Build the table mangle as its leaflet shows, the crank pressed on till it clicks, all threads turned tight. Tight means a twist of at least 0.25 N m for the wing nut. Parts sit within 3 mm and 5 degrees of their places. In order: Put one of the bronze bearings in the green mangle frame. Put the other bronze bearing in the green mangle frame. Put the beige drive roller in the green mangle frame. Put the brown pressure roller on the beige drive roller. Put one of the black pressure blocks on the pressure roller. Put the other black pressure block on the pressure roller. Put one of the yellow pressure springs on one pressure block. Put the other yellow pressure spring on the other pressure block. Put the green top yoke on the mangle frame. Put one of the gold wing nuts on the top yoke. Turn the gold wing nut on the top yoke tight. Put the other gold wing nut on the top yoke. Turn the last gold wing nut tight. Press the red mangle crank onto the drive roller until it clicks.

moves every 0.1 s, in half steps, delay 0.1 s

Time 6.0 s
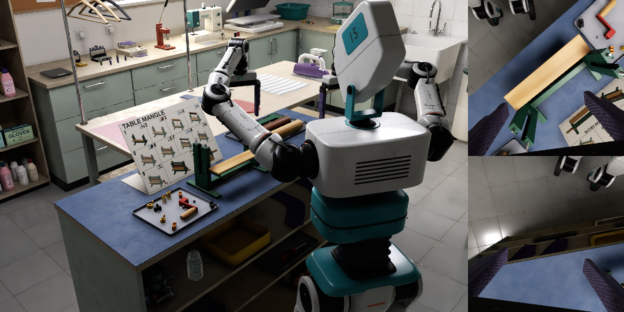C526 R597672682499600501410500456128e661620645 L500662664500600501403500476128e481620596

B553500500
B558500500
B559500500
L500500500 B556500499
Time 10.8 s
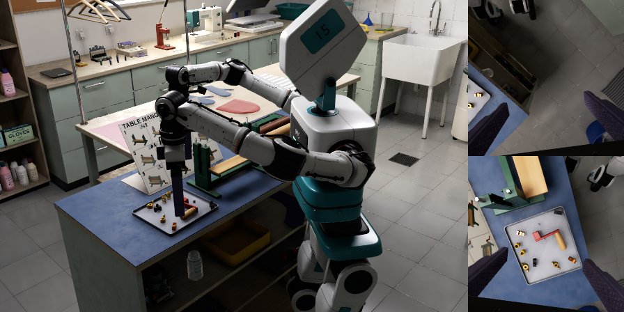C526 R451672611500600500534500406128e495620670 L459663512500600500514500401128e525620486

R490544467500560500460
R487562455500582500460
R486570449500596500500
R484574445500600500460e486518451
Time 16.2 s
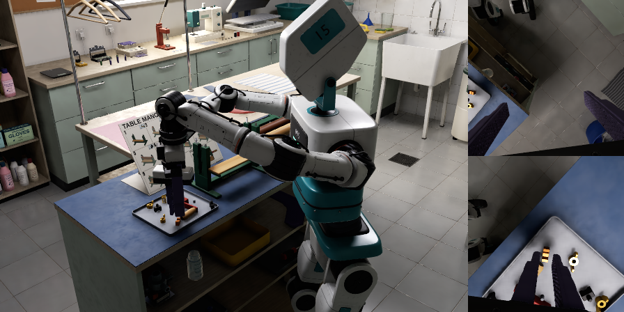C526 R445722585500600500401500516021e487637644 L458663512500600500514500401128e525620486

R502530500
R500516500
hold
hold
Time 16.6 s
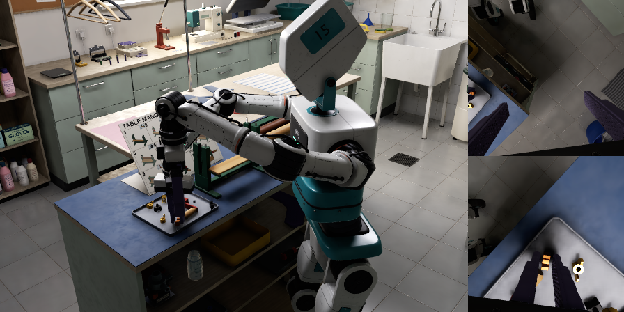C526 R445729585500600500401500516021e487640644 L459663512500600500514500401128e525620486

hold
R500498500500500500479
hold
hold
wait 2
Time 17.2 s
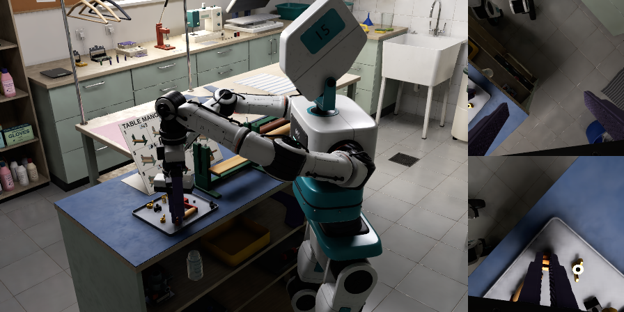C526 R445729585500600500401500516011e487640644 L459663512500600500514500401128e525620486

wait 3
R500468500
R502434506500498500500
R510418527500488500500
R518418549500476498500
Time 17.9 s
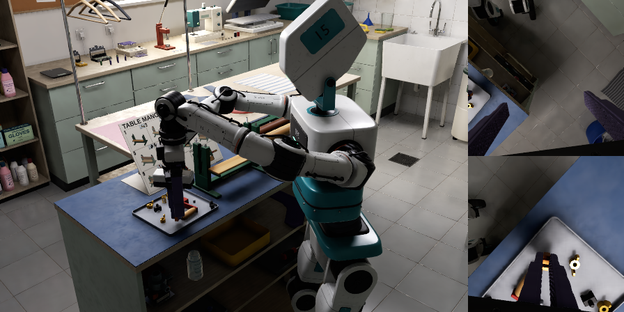C526 R445722585500600500401500516011e487637645 L458663512500600500514500401128e525620486

R523420570500468498500
R528424582500462498500
R530426588500460498500e530456590
R532426591500460498500
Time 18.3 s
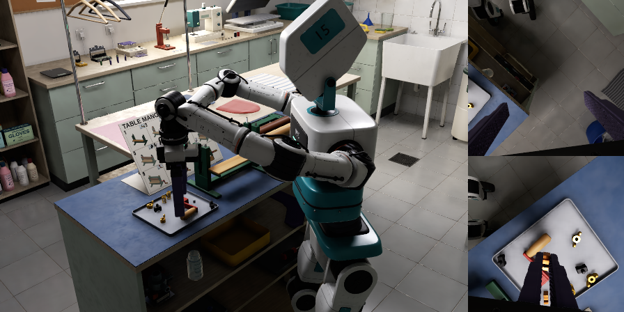C526 R449705599499600500400499493011e491626662 L458663512500600500514500401128e525620486

R532426591502460498500
R530428588502460498500
R530428590502458498500
R530426590502458498500
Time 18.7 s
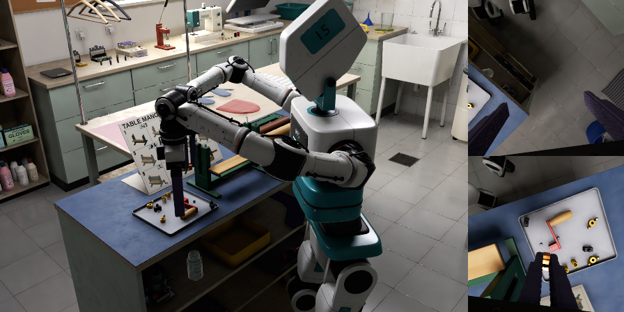C526 R456688618499600499407499464011e499620681 L459663512500600500514500401128e525620486

R530428588502460498500
R528434582502462498500e544492553
R523450566500470498500e535494541
R517468547502478498500
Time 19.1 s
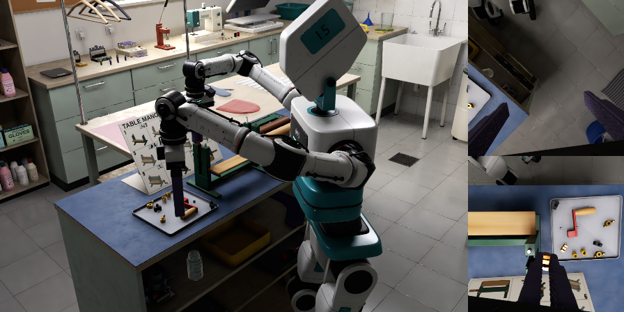C526 R462673637499600499422499438011e509618695 L459663512500600500514500401128e525621486

R508484525502488498500
hold
hold
hold
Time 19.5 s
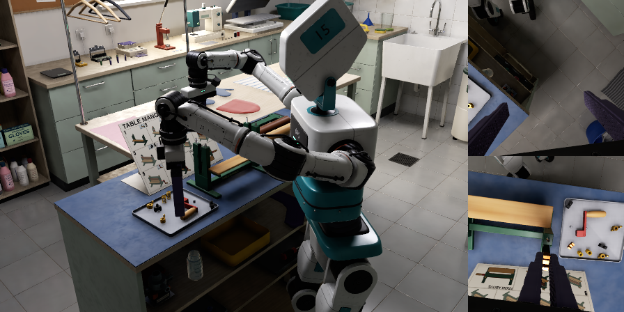C526 R464668643500600500428500430011e512618699 L459663512500600500514500401128e525620486

R500514500
R500528498500498500500
R500538498
R500540498
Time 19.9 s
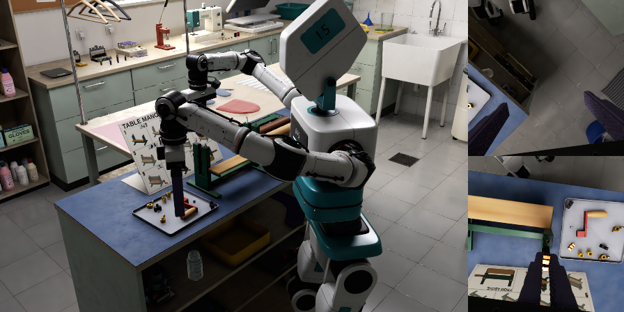C526 R464671643500600500429500430011e512619699 L459663512500600500514500401128e525620486

R502532500
R500520500
R500516500
R500514500
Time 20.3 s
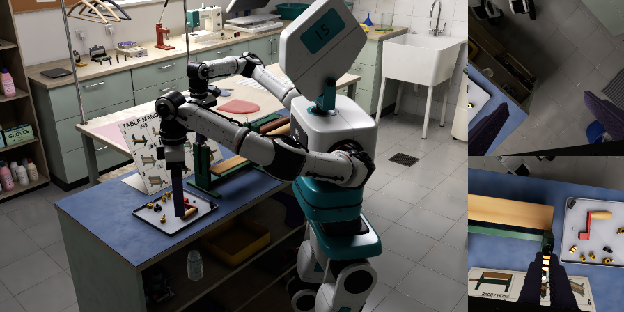C526 R465678643500600500429500429011e511622701 L459663512500600500514500401128e525620486

R500514500
R500514500
hold
hold
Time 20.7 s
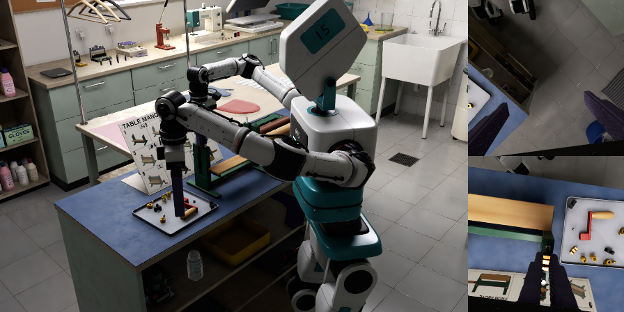C526 R464682643500600500429500429011e511623701 L459663512500600500514500401128e525620486

hold
R500500500500500500510
hold
hold
hold
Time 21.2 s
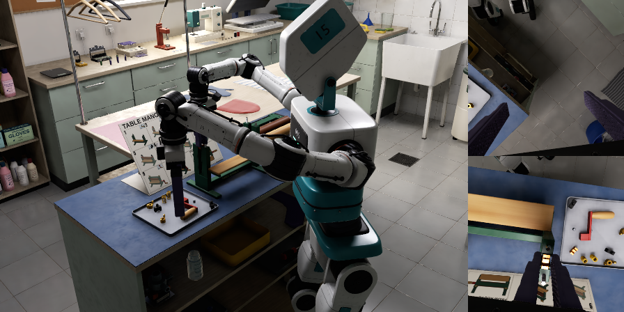C526 R464682643500600500429500429021e511623701 L459663512500600500514500401128e525620486

R498484498500502500500
R492456495500506500500e501476486
R479450488500516500500
R460472477500530500500
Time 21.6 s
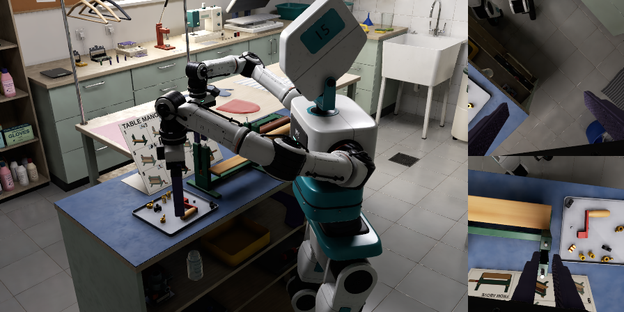C526 R463676642500600500427500432021e511621700 L459663512500600500514500401128e525620486

R448514470500538500500
R448560472500538500500
R454592477500534500500
R456606477500532502500
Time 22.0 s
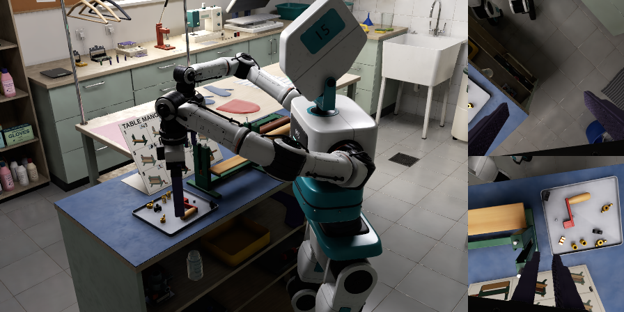C526 R453682636501600500411501454021e505620692 L459663512500600500514500401128e525620486

R458612477500532502500e468534472
R462612477500530502500e470536470
R469596484500522502500e476536476
R483574491500512502500
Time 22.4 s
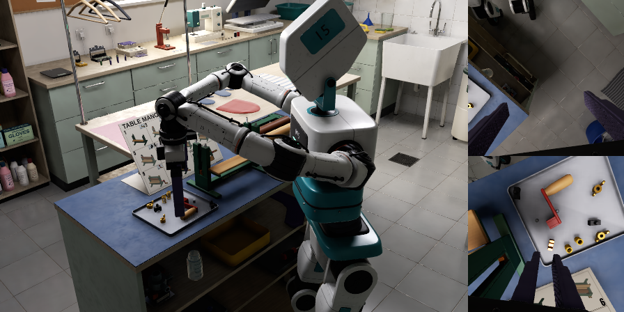C526 R444706632501600500403501475021e497628685 L459663512500600500514500401128e525620486

R492544495498506502500
R498518498
hold
R500500500
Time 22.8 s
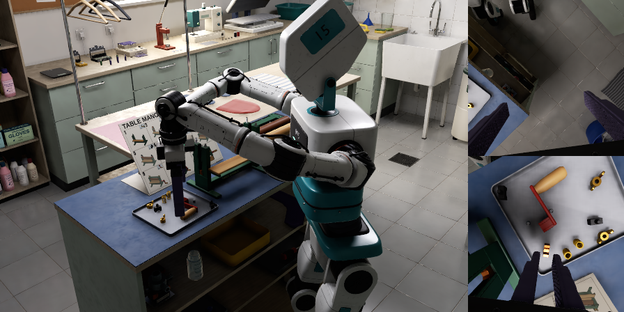C526 R443714631500600500402500479021e495633683 L459663512500600500514500401128e525620486

hold
R498514502
R498536504
R498552504502502500500
R498554502
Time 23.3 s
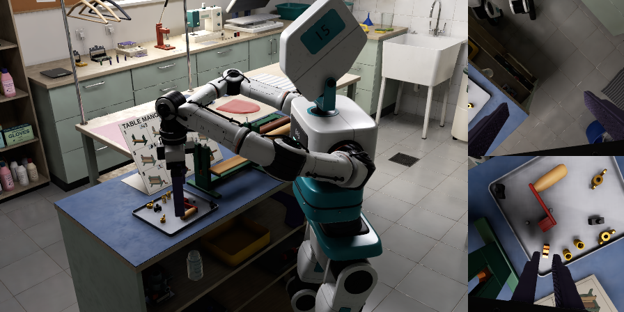C526 R442717631500600500402500479021e494634683 L459663512500600500514500401128e525621486

R498546500
R500536500
R500524500
R500510500
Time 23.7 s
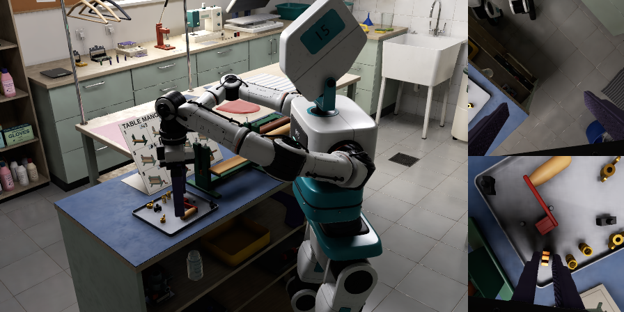C526 R442728631500600501402500480021e493639682 L459663512500600500514500401128e525621486

hold
hold
R500500500500500500479
hold
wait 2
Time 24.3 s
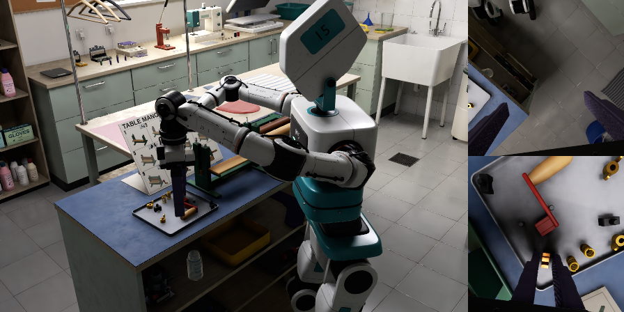C526 R442729631500600501402500480021e493639682 L459663512500600500514500401128e525621486

hold
hold
hold
hold
R500466500
